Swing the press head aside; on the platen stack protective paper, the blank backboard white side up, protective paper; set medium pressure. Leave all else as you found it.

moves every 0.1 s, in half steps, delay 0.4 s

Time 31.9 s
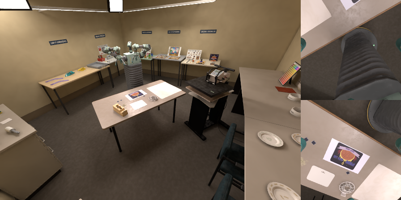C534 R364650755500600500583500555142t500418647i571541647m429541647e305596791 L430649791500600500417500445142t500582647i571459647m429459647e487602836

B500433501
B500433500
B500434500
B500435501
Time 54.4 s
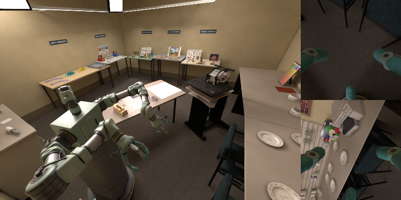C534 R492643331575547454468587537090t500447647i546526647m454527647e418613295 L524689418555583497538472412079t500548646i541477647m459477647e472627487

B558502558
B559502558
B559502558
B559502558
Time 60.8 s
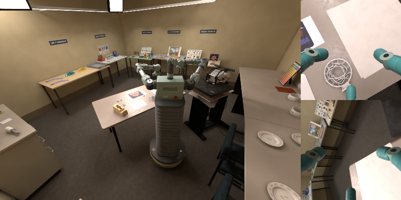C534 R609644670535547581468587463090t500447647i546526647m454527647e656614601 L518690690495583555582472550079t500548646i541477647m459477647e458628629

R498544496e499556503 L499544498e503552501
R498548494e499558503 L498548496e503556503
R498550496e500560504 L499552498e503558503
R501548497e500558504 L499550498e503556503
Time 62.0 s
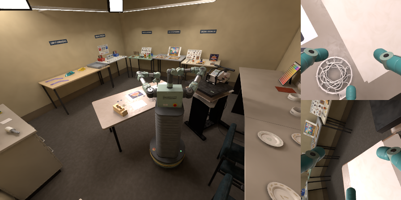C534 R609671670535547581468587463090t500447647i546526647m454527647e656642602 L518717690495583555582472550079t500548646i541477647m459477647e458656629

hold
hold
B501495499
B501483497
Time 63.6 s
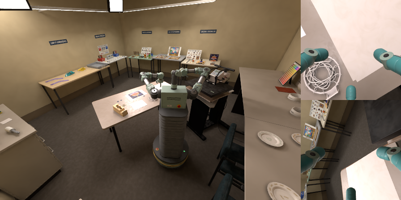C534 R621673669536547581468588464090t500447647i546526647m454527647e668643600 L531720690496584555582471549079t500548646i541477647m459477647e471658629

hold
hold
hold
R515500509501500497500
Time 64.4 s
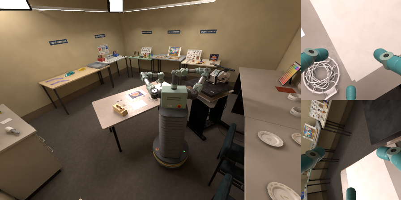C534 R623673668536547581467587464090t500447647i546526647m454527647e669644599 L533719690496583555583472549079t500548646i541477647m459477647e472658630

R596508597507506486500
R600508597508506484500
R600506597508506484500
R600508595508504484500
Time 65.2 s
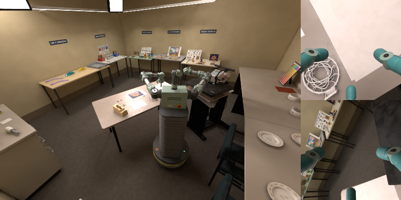C534 R646676692545539580476592469090t500447647i546526647m454527647e675661602 L533719690496583555583472549079t500548646i541477647m459477647e472658630

R605528546504508498500e493518509
R605530539502508499500
R605530535500508500500
R603528529500508500500
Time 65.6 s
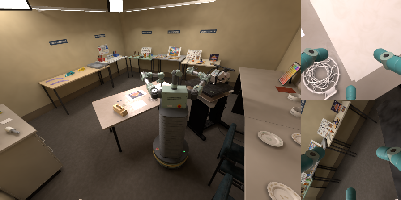C534 R667679710551532580483595473090t500447647i546526647m454527647e675667603 L533719690496583555583472549079t500548646i541477647m459477647e472658630

R600526522502508499500
R594522513502508499500
R590518502502508499500
R581512486501510502500
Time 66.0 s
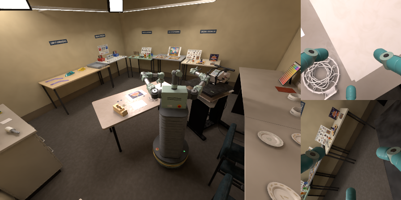C534 R686685718556531577482595475090t500447647i546526647m454527647e674670605 L533719690496583555583472549079t500548646i541477647m459477647e472658630

R570508471500510500500
R557502449502510499500
R545498430502512499500
R534496415500512500500
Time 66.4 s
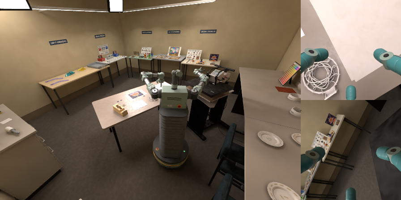C534 R704690722560531574481595476090t500447647i546526647m454527647e672673607 L533719690496583555583472549079t500548646i541477647m459477647e472658630

R529496406500512500500
R536496392497514499500i508503499e560500430
R541496379500514500500i515506498e560500426
R552494375500514500500i520508497e555502423
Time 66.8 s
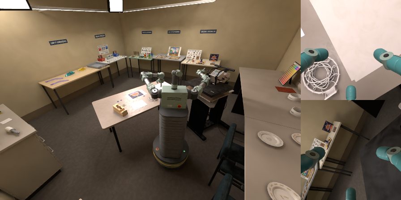C534 R716691715564531570479595477090t500447647i546526647m454527647e678675602 L533719690496583555583472549079t500548646i541477647m459477647e471658630

R563496379498512501500i524508496e549502424
R577498386496510500500i525508496
R586500393496508500500i524507496
R590500398497506499500i520505496
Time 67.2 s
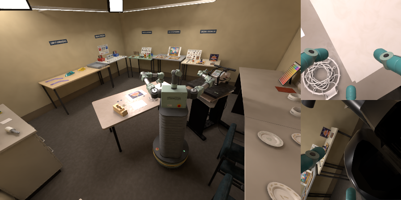C534 R719691702568530566478595479079t500447647i531522648m454527647e688674590 L532720691496584555583472549079t500548646i541477647m459477647e471657629

R594500403497506499500i516502496
R598500408497506499500
R603500415i509500498
R613498421499504498500i507499499
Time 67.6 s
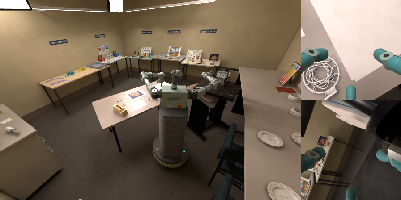C534 R731691683573531562476595481090t500447647i546529646m454527647e697675575 L533719690496583555583472549079t500548646i541477647m459477647e471657629

R621498431499504498500i510499500
R630500443498504496500i513498501
R636506451i516497503
R638508463498500494500i519494504
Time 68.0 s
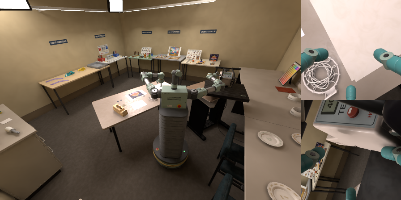C534 R744691670575531559475595482093t500447647i550530644m454527647e702677562 L533719690496584555583472549079t500548646i541477647m459477647e472657630

R638510472i521491504
R628512480i523489504e491494536
R618516488498498496500i522487503e485488547
R597516495i521485502e483488553
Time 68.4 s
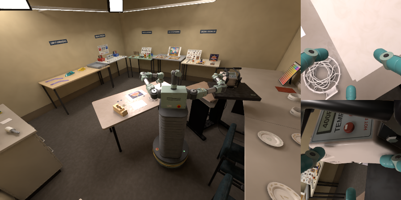C534 R760690659576532556473595482090t500447647i539536642m454527647e704677557 L532719689496583555583472549079t500548646i541477647m459477647e472658630

R575512499i517488501e484496556
R549508504t500506501i497495500m504497500e482498546
R526504505t500511501i482499500m509495500
Rt500513500i480499499m509494499
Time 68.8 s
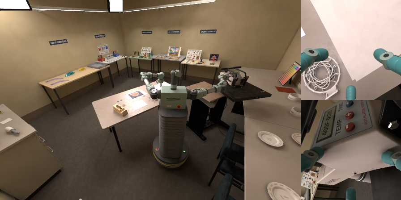C534 R781689654577530556475595484094t500445646i546534646m454527647e703677560 L532719689496583555583472549079t500548646i541477647m459477647e472658630

Rt500517499i485498499m508495499
Rt500502499i500503499m493504500
Rt500495500i504504500
hold
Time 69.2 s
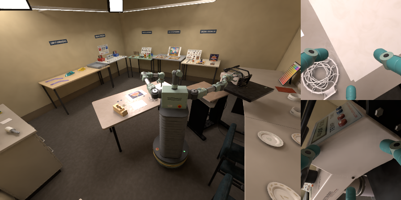C534 R793691653578530556475595484096t500439647i553524647m458524647e701676567 L534719690496583555583472549079t500548646i541477647m459477647e472658630

hold
hold
hold
R493496499
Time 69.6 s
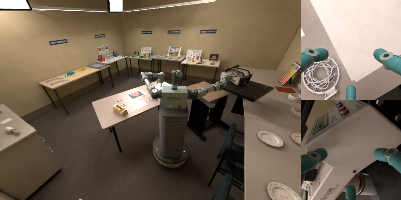C534 R792691655577531556475595482083t500449646i543525646m458524647e700676568 L533719690496583555583472549079t500548646i541477647m459477647e471658630

R492496497
hold
hold
hold
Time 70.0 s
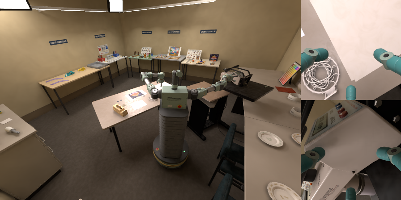C534 R792691655577531556475595482089t500447646i545526646m454526646e701676568 L533719690496583555583472549079t500548646i541477647m459477647e471658630

R480494493500498500500t500505500i496498500m504498500 L497500499
R459494489500496500500t500512500i489494500m511494500 L497502499
R432492480500494500500t500512500 L497506497
R408488475500492500500t500503500i497498500m503498500 L498508494
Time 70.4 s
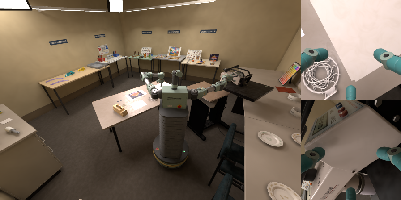C534 R792691655577531556475595482089t500447646i545526646m454526646e701676567 L533719690496583555583472549079t500548646i541477647m459477647e471658630

R386488480502488499500t500508499i490494498m510494498 L498512494
R368490489500484500500t500504500i496498500m504498500 L497516497
R354494512500482500500t500509499i489494498m511494498 L497520499
R346498535498480501500t500500501i501500501m499500501 L497526499
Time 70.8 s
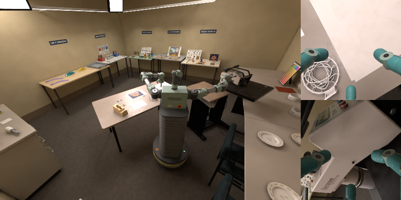C534 R784691653575531558475595481068t500458647i537521647m463521647e703676560 L533720690496583555583472549079t500548646i541477647m459477647e471658630

R340502557498478501500 L498530496
R337506567498476501500m496502501e494488539 L498532496
R335506572499476503500t500499500 L498536494
R335504572499476503500 L496538495500500500500
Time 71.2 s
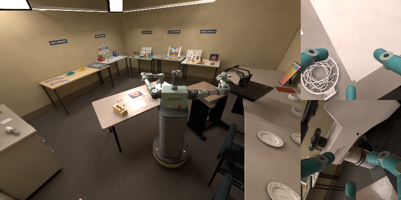C534 R761690652570531565478595479053t500465646i529517645m470517645e706679545 L533723689496583555583472549079t500548646i541477647m459477647e471660630

R336504569498476501500 L496542495
R336504569498476501500 L496542495
R337504571498476501500 L498540496
R337504571498478501500e468484595 L498538496498500501500
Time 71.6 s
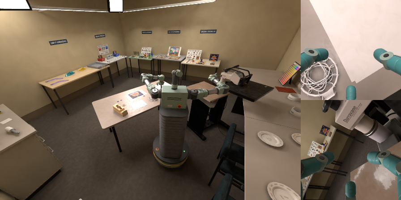C534 R736691663561531572480595476059t500462647i533519647m467519646e705677549 L533729689496583555583472549079t500548646i541477647m459477647e472663631

R337504571498478501500 L498536496
R338502569498478501500 L498536496
R338506569498476501500 L498534496
R337510567498476501500 L498532496
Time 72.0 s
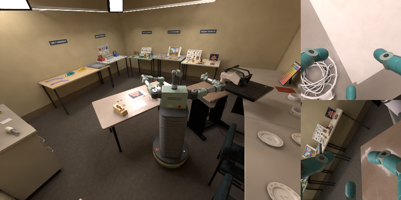C534 R703692677549533581483594472060t500462647i533519647m467519646e702676562 L533738689496584555583472549079t500548646i541477647m459477647e472668632

R339524560500476500500 L497532497
R339538551501478502500 L497528497
R342556541500478500500e433524586 L497528497
R344566536498478501500e426528584 L498526496
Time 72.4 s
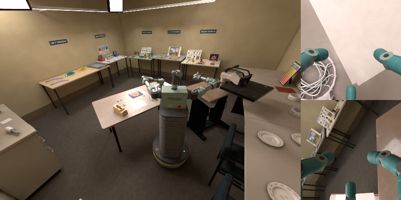C534 R674694690537534586487594469060t500462647i533519647m467519646e695674579 L533744689495584554583473549079t500548646i541477647m459477647e473673633

R345572533498476501500e424536579 L498528496
R344576531498478501500e417542577 L499528498
R344576531500478500500 L499526498
R344576531500478500500 L499526498
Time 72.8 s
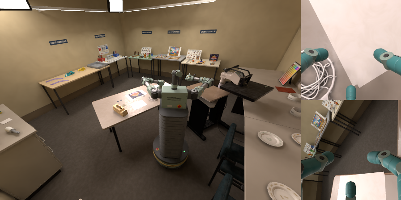C534 R646702700525534591491594467060t500462647i533519647m467519646e684676596 L533750688495584554583473549079t500548646i541477647m459477647e473676634

R352576528500476500500 L499524498
R362580526500476500500 L501522497
R385592519500474500500 L500520496
R411604515500474500500 L500518496
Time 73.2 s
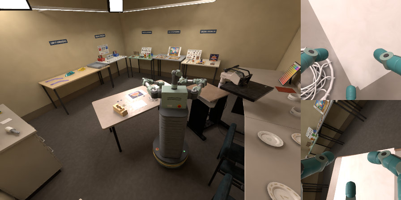C534 R618716706512535593496594465060t500462647i533519647m467519646e669682609 L533756688495584554583473549079t500548646i541477647m459477647e473680634

R437614509500472500500 L501516497
R450618505500472500500 L502514499
R458618504500470500500 L501510497
R460614503500472500500e464564495 L501508497
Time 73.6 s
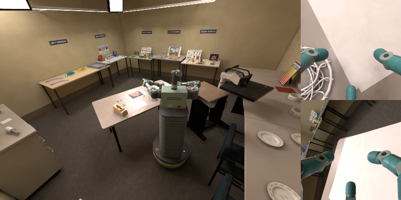C534 R593731711498536593501593464060t500462647i533519647m467519646e653692618 L533760688495584554583473549079t500548646i541477647m459477647e474683634

R468594502500476500500e465554495 L501504497
R476570499501482502500e472544494 L501504497
R488538498
R495518498500496500500
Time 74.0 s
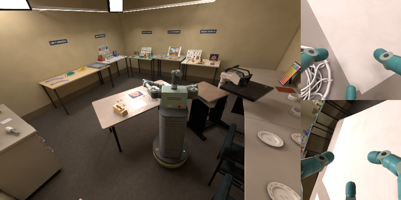C534 R583753713482536592507593465060t500462647i533519647m467519646e647705619 L533763688495584554583473549079t500548646i541477647m459477647e474685634

hold
hold
hold
hold
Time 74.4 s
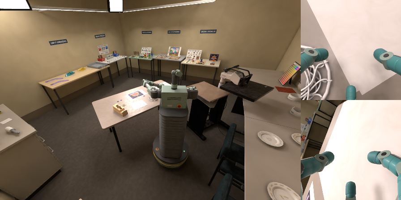C534 R579765713473536589510593466060t500462647i533519647m467519646e642713618 L533764688495584554583473549079t500548646i541477647m459477647e475686634

hold
R504494498
R506494500
hold
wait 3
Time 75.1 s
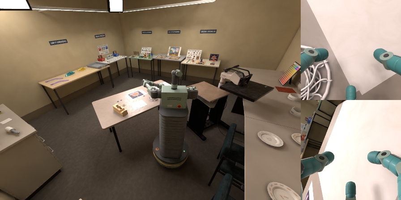C534 R579765713473536589511593466060t500462647i533519647m467519646e642713618 L533764688495584554583473549079t500548646i541477647m459477647e475686634

Re499520492
Re501540482
R500498496e501556476
Re498560473
Re493560473
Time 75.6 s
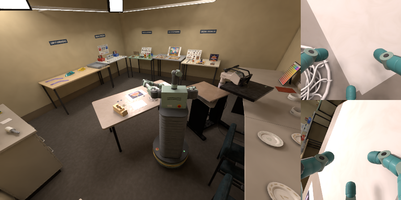C534 R579765713473536589511593466060t500462647i533519647m467519646e642713618 L533764688495584554583473549079t500548646i541477647m459477647e475686634

Re488558470
Re484556472
Re478556472
Re473554472
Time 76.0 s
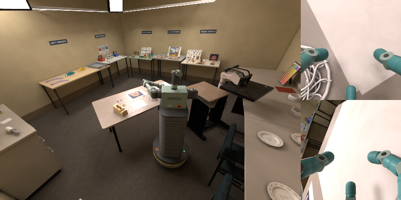C534 R579765713473536589511593465060t500462647i533519647m467519646e643721614 L533764688495584554583473549079t500548646i541477647m459477647e475686634

Re469552472
Re467548472
Re463548474
Re459546474
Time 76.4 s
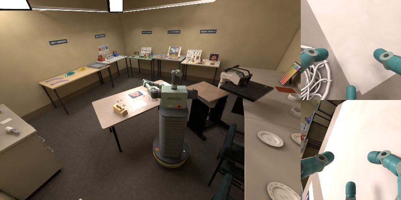C534 R579765713473536589511593465060t500462647i533519647m467519646e642731609 L533764688495584554583473549079t500548646i541477647m459477647e475686634

Re455542475
Re451538475
Re447534476
R501498497e454526482
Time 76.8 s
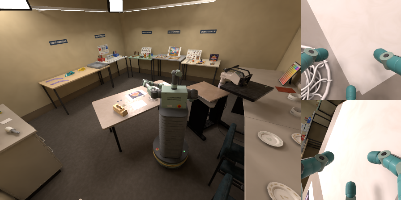C534 R579765713473536589511593465060t500462647i533519647m467519646e637740603 L533764688495584554583473549079t500548646i541477647m459477647e475686634

Re471514492
hold
hold
hold
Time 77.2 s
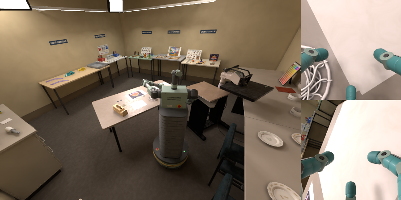C534 R579765713473536589511593466060t500462647i533519647m467519646e629747598 L533764688495584554583473549079t500548646i541477647m459477647e475686634

L501498497
L499502498
L499508498
L499510498
L499512498502500499500
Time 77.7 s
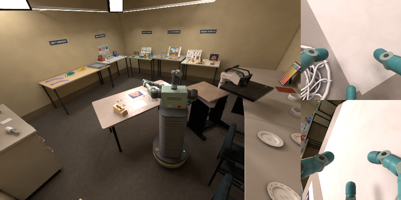C534 R579765713473536589511593466060t500462647i533519647m467519646e625749597 L533764688495584554583473549079t500548646i541477647m459477647e475686634

L499512498
L499512498
L501510497
L501510497
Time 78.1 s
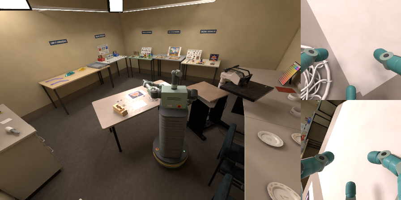C534 R579765713473536589511593466060t500462647i533519647m467519646e625749597 L532766688495584554583473549079t500548646i541477647m459477647e475687634

L501510497
L501510497
L501510497
L501510497
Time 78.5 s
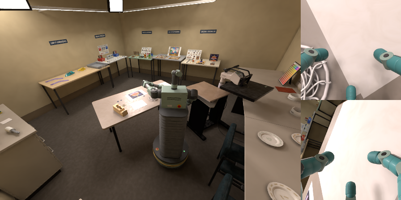C534 R579765713473536589511593466060t500462647i533519647m467519646e625749597 L532768688496584555583472549079t500548646i541477647m459477647e475689634

L499510498
L501510497
L501510497
L501510497
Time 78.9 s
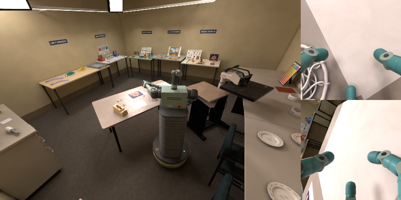C534 R579765713473536589511593466060t500462647i533519647m467519646e625749597 L532770688496584555583472549079t500548646i541477647m459477647e475691634

L499510498
L499510498m499499500
L499514498
L500494500m496497501
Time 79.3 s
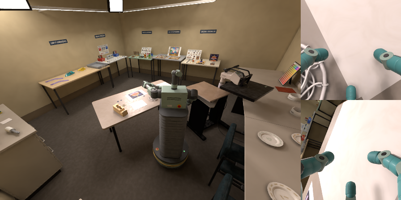C534 R579765713473536589511593466060t500462647i533519647m467519646e625749597 L532773689496584555583472549079t500548646i541477647m459477647e475692634

L500492500m494496501
Lm493495502
Lm494497501
Lm494497501
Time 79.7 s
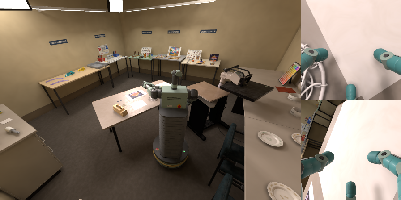C534 R579765713473536589511593466060t500462647i533519647m467519646e625749597 L532774688496584555583472549076t500548646i541477647m463479645e476693634

hold
R501502497 L500502496
R499510498 L501508497m494497500
R497524497 L501510497
R494540496 L499510498
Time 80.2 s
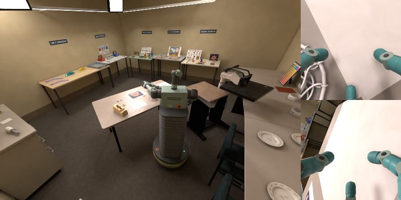C534 R579765713473536589511593466060t500462647i533519647m467519646e625749597 L532773689496584555583472549079t500548646i541477647m460477647e476693634

R493548494 Lm492496501
R494544496e496500502 Lm491496501
R497532497e502496504 Lm490495502
R503520497e504496505 Lm489495502
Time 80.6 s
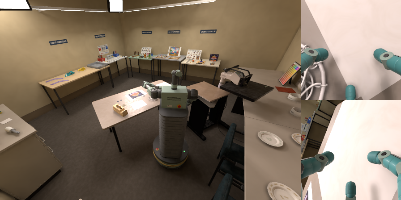C534 R579768713473536589511593466060t500462647i533519647m467519646e625750597 L533774688496584554583472549078t500548646i541477647m461477646e476693634

R514512497e508498499
R528506495 Lm488495502
R547504494500500500500i500501500 Lm488494502
R563504491m501502500
